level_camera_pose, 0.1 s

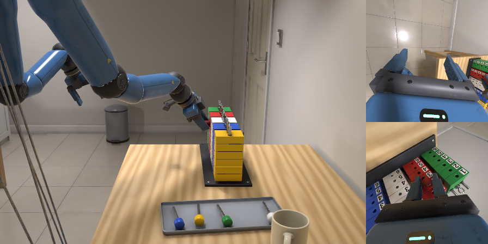R 81 399 1329, 50 76 41, 0 -47 88, 29. L -384 345 1512, 36 88 31, 93 -33 -14, 94. Base. Camera 529, 0 28 96, 100 0 0
R520600582550576541500453588029 L404586628536588531593467486094 B500500500

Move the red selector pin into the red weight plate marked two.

R520600582550576541500453588038
